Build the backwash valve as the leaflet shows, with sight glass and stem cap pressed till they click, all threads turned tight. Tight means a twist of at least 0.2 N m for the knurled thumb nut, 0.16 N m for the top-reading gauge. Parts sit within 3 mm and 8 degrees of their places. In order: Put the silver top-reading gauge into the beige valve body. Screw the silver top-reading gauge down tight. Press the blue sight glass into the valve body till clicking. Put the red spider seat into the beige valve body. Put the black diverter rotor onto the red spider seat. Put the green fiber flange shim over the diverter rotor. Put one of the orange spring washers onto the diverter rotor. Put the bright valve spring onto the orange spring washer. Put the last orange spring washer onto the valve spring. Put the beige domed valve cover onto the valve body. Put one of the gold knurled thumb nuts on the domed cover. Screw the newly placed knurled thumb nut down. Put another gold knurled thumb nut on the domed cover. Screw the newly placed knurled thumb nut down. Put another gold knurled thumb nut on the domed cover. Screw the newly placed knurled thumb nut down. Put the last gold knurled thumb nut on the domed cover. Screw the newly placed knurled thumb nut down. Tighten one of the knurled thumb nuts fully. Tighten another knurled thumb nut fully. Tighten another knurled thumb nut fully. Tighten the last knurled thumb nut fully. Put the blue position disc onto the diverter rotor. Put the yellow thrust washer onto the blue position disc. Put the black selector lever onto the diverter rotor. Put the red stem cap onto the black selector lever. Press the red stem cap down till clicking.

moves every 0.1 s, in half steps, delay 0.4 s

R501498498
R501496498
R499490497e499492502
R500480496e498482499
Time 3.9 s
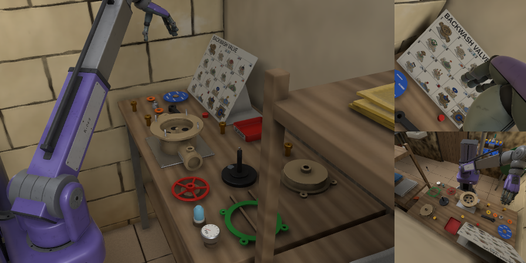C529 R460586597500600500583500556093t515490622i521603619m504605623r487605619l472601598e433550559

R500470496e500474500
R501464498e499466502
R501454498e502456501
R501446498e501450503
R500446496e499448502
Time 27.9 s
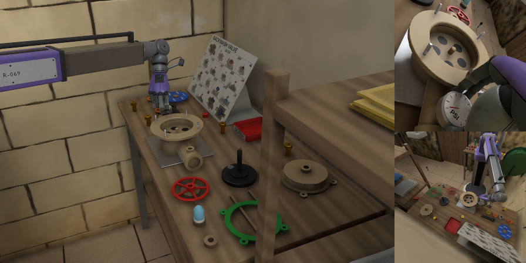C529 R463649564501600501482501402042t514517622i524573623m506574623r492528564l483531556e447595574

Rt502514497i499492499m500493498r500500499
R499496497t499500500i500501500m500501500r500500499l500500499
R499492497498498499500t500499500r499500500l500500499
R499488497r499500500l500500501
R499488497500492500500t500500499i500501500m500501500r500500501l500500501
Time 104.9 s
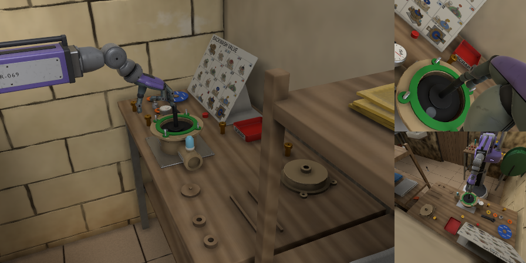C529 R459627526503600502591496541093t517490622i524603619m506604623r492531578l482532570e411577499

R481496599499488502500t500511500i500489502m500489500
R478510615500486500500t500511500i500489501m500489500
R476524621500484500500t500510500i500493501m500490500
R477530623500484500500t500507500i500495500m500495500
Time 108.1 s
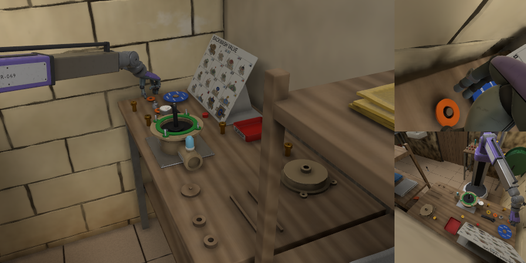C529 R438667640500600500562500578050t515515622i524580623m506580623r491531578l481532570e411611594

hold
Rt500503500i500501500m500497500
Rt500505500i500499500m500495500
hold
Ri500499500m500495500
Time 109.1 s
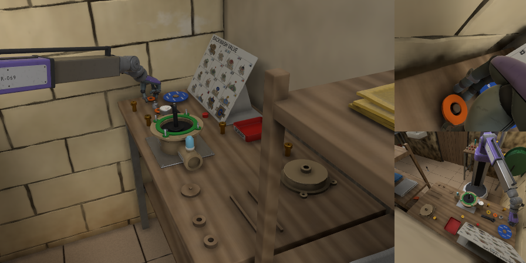C529 R438669640500600500562500578042t515520622i524579623m506574623r491531578l481532570e411613594

Rt500499500m500501500
Rt500504499i500503500m500497499
Rt501510498i499500500m500493498r501499497l501500499
Rt501516497i499497500m500491498r501499496l502499496
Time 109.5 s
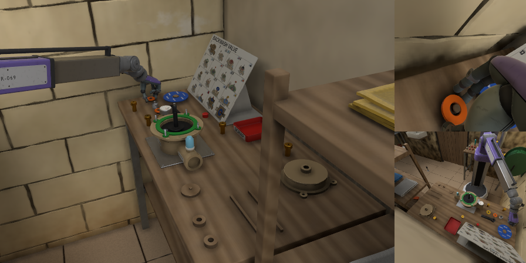C529 R438669640500600500562500578039t515521622i524579623m506570623r491531578l481532570e411613594

Rt501516496i499495500m500491497
R499488497t500514497m499490497r500499496l502499496
R499472497t500515496i500495499m499486496r500499496l502499496
R505452480m499485496r500499496
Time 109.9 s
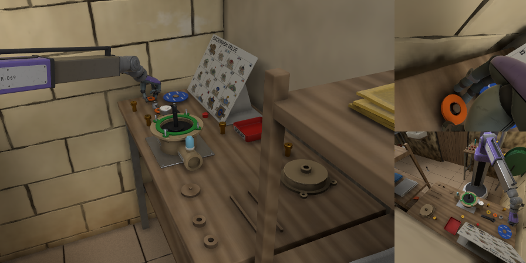C529 R438669640500600500562500578038t515522622i524580623m507570623r491531577l482532569e411613594

R516438450500502500500i500495499m500485496r500499496l501499496
R528434418500504500500t500508498i499490499m500497500r500499496l501500496
R536432398502504501500t500503500i500498500r500499496
R538440388500504500500t500502500i500499500m500500501r500499496l500500498
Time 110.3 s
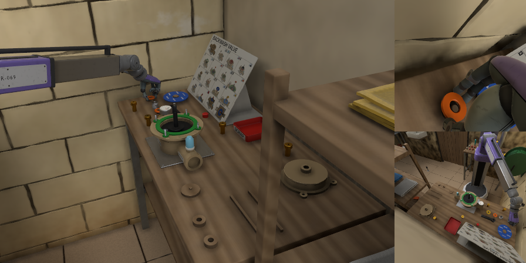C529 R438666639500600500562500578026t516530620i523576623m506564622r492530573l483531564e411609593

R539444386500506500500t499492504i501502501m501502503r499503509l498502511
R525466426t499496503i501498500m501500502r499503510
R510486467t500498502i501497500m500498501
Rt500503501i500495500m500495500
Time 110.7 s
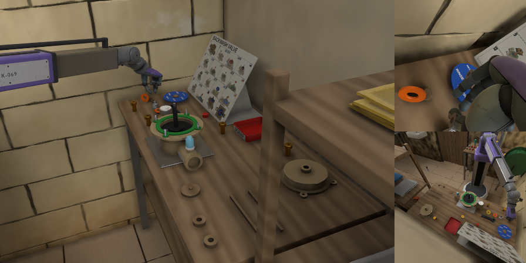C529 R444653623500600501564499577011t516538619i523570622m506557621r492529569l484530559e415597575

Rt500504500m500495500
R499496497t500504500i500496500m500495500
Rt500504500i500495500m500497500
Rt500503500
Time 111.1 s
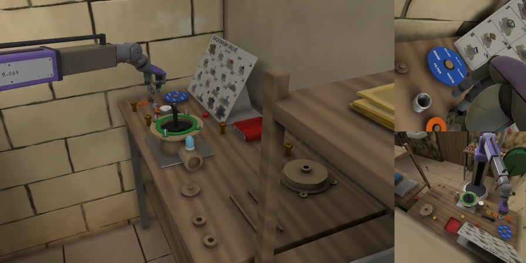C529 R448648610500600501566499575013t515534621i524569623m506557623r491532578l482532570e417594567

Rt500503500i500496499
Ri500499500
Rt499492503i499510501m499496496
Rt500478504i498525501m498489486
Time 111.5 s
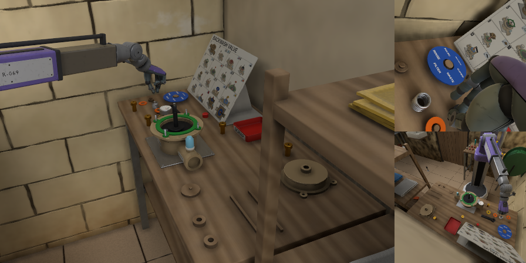C529 R448648610500600501566500575003t515539622i524564623m506551623r491532579l482532570e417594567

Rt500462502i495531498m499486477
Rt500460498i494527496m500490470
Rt500470497i496518496m501496480
Ri496512497m501499488
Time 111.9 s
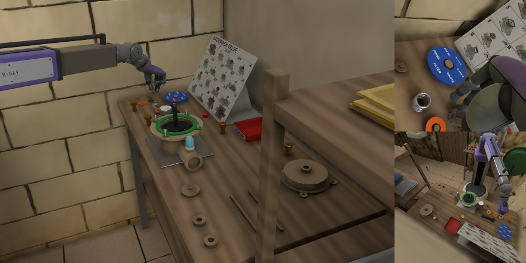C529 R448648610500600501566500575011t515533624i523572624m506546618r491532579l482532570e417594567

Rt502493498m501500495
Rt500497499
R495500502502494501500t500502499i499496501
R487506514502482501500t499506500i499492503
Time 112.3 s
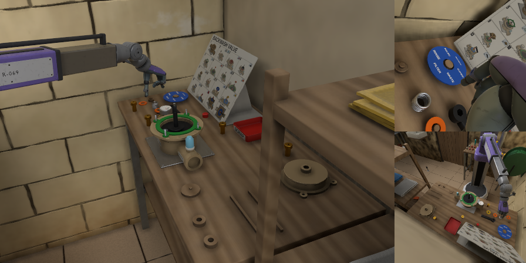C529 R448648610500600501566500575060t515493623i517600620m506536590r491532579l482532570e417594567

R470518532500464500500t500509500i500490503
R451530555500440500500t500510500i500492502
R437538570500422500500t500510497i500492497
R432540577501414498500t500511490i500491491
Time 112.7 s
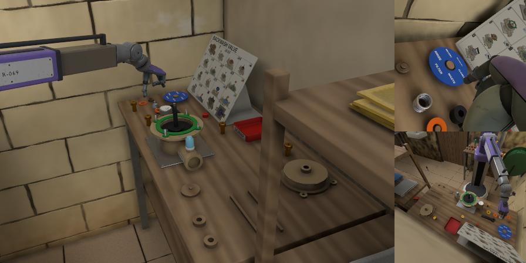C529 R447648612500600501562499579060t515493622i515599620m506536587r491532579l482532570e417594567

R439536571501422498500t500510488i501490486
R454526552502444501500t500509488i501491486
R472514529501466503500i500496493
R486504511501484503500t500502498i500499500
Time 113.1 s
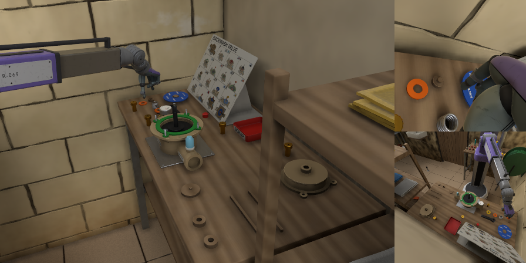C529 R436656625500600500518500598040t515506619i515587619m506536587r491532579l482532570e419601577

Rt501508498i501493499m500499497r500499497l501500499
Rt500501499i500499499m500500499r500500499l500501500
Rt500507498i501493497m500499498r500499497l501500499
R499500497t500500499i500502499m500501501r500500501l500500501
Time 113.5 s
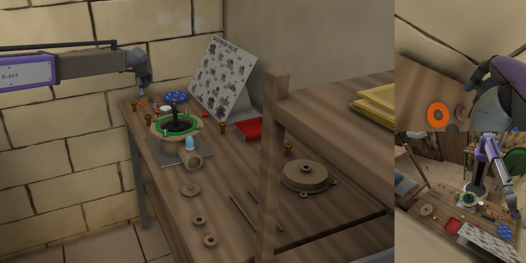C529 R429660633500600500489500599028t516515608i516580607m506536587r491532579l482532570e421604585

R499512497t500499500i500502499
R499526497r500500501
R498548499m500500501
R498564499i500501500
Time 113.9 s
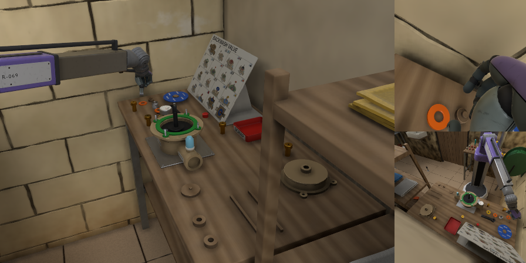C529 R429660633500600500489500599020t516520606i517575606m506536585r491531577l482532569e421605585

R501560498
R501542498
R499520497
hold
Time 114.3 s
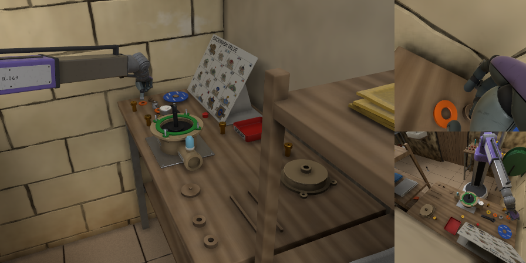C529 R429669633500600500489500599024t516518607i516578605m506536587r491531578l482532570e421613586

hold
hold
Rt501503499i500497500
Rt502504498i501495500
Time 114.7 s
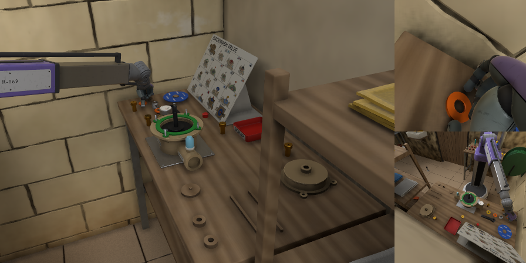C529 R429675633500600500489500599024t515518606i516579605m506536587r491531578l482532570e422618586

hold
Rt501504499i500495500
Rt500505499
Rt500505500i500495501
hold
Rt500499500i500499500r500500499
